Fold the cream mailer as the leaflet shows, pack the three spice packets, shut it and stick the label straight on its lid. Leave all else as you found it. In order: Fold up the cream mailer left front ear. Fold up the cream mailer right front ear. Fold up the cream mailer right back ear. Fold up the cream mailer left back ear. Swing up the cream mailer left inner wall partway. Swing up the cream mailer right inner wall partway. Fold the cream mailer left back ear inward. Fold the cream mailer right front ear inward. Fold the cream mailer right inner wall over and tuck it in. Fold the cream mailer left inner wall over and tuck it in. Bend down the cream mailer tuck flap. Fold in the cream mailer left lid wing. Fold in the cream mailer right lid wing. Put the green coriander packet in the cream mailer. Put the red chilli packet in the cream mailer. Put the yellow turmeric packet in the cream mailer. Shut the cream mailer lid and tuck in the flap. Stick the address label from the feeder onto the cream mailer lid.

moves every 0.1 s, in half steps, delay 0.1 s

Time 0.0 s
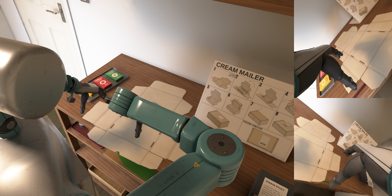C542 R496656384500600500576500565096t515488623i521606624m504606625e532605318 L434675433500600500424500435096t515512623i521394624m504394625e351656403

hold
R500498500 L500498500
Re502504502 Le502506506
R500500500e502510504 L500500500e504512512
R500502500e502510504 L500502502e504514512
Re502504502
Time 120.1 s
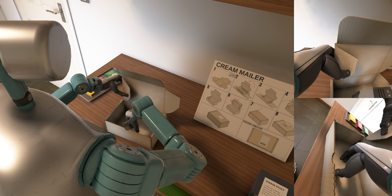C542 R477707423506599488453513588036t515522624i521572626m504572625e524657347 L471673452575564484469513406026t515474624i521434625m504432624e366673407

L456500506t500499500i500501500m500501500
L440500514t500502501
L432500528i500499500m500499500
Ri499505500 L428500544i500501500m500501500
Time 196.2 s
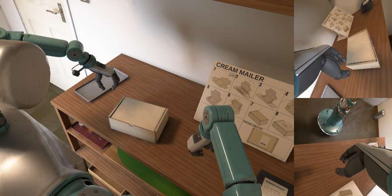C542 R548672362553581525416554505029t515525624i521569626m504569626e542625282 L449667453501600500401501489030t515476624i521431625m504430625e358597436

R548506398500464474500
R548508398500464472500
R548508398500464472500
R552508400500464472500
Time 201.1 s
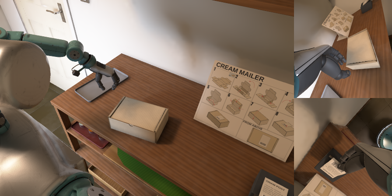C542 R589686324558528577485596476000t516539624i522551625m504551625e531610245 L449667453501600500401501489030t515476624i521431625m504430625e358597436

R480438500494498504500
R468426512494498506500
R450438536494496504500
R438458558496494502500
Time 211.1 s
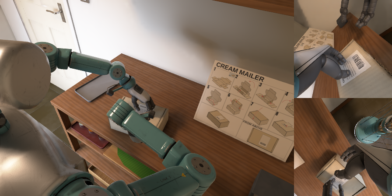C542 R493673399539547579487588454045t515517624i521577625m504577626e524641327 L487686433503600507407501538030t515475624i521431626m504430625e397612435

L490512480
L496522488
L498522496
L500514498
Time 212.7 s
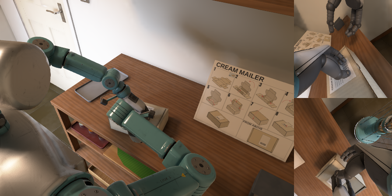C542 R493673398539547579487588454045t515517624i521577625m504577626e524641327 L483689423504600507407501538030t515475624i522431625m504430625e396609436

Lt500500501
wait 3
Lt501501500
hold
R502500502
Li501500500
hold
Lt500501500
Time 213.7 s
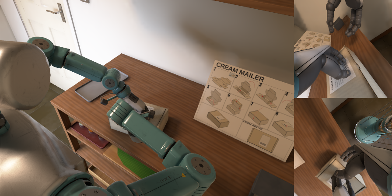C542 R493673399539547579487588454045t515517624i521577625m504577626e524641327 L483689423504600507407501538030t515475624i521431625m504430625e396609436

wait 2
L490470504500498500500t500507500i500494500m500495500
L478436510498494500500t500508500i500493500e466452508
R500500500 L454430522498484500500t500505500i500495500e444440510
L428452532496474502500t500501500i500499500e424450510
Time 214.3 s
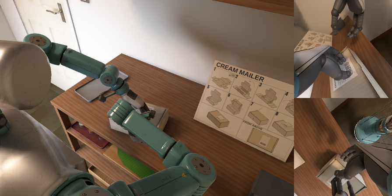C542 R494673399539547579487588454045t515517624i521577625m504577626e524641327 L480680425504600506406501534041t515482624i521425625m504426625e390601437

L416466540494470500500t500499500e414456506
L414472542494470500500e406472502
L414472540496468502500e402490498
L414474540496468502500e402502494
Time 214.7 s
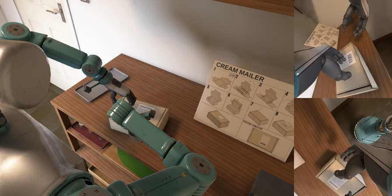C542 R493673399539547579487588454045t515517624i521577625m504577626e524641327 L463673433502600504401502513041t515481624i521425625m504425625e370596438

L414470542494468502500
L420472538494470502500
L448486522496482502500
hold
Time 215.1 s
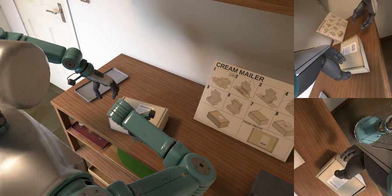C542 R493673399539547579487588454045t515517624i521577625m504577626e524641327 L445667441501600500400501491041t515481624i521425625m504425625e352596435

hold
hold
L500500500
hold
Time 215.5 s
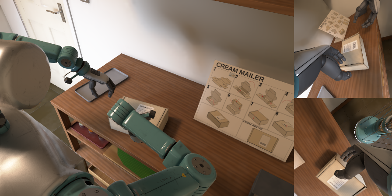C542 R494673399539547579487588454045t515517624i521577625m504577626e524641327 L445667441501600500400501490041t515481624i521425625m504425625e352596435

hold
hold
hold
hold
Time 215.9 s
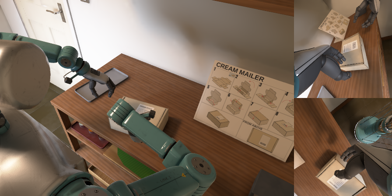C542 R493673399539547579487588454045t515517624i521577625m504577626e524641327 L445667441500600500400500491041t515481624i521425625m504425625e352596435

hold
hold
hold
hold
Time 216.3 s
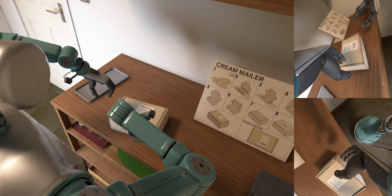C542 R493673399539547579487588454045t515517624i521577625m504577626e524641327 L445667441500600500400500491041t515481624i521425625m504425625e352596435

done
